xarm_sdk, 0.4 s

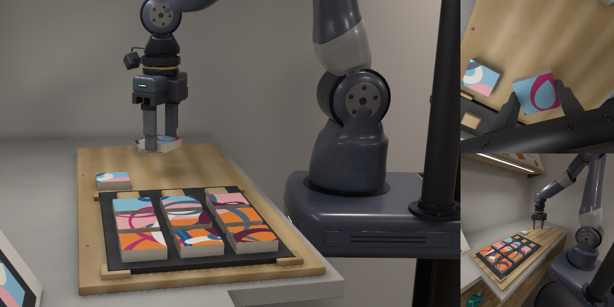R 411 32 78, 0 -1 -100, -48 -88 1, 54. Camera 323 1143 338, -3 -97 -25, -100 3 2
arm.set_servo_cartesian([410.8, 31.8, 77.5, 179.6, -0.2, -28.8])
arm.set_gripper_position(420)

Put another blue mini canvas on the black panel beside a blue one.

arm.set_servo_cartesian([438.6, 152.1, 71.3, 180.1, 0.1, 0.4])
arm.set_gripper_position(350)
